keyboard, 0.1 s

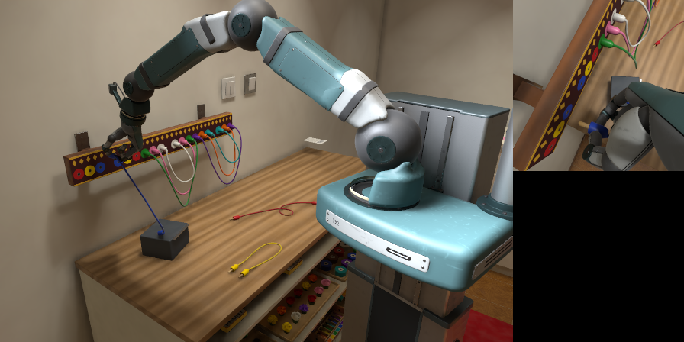R -407 353 990, -74 63 -21, 41 68 60, 3, tips 18 34 106, 19 59 108, 6 45 62. Base. Camera 1506, 0 37 93, 100 0 0

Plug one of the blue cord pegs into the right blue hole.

> a8 f2 s8 q1 x3
